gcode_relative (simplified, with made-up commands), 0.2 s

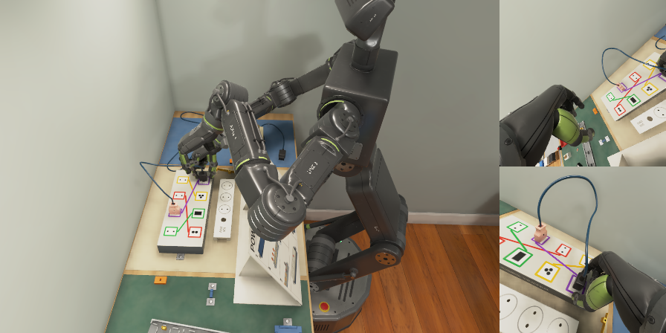R 459 181 870, -8 25 -97, 94 35 1, 22, tips 16 21 124, 15 72 126, 7 43 73, -10 41 61, -22 40 57. L 348 378 1124, -16 18 -97, -94 -34 9, 29, tips 15 -16 124, 15 -77 125, 6 -44 74, -9 -40 66, -21 -39 59. Base. Camera -10 941 1768, 26 -67 -70, -93 -37 1

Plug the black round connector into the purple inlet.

T1 G91 G1 X-1.1 Y0.7 Z10.2 A2.4 B1.1 C-0.8 S22.0
T1 M100 (middle) 0.0 0.0 1.9
